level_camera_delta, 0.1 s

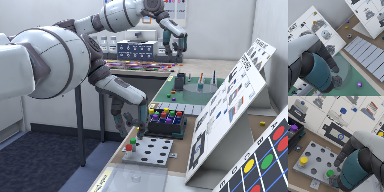R -33 332 724, 6 100 -2, 95 -6 -30, 13, tips 21 35 153, 23 81 155, 9 54 93. L 135 206 1244, -1 100 0, -87 -1 49, 1, tips 21 -42 153, 24 -73 155, 9 -55 93. Camera 407, 0 30 95, 100 0 0

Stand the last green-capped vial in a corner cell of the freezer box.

R500511500500500500501t500500500i500500500m500500500 L500500500500500500499t500500500i500500500m500500500
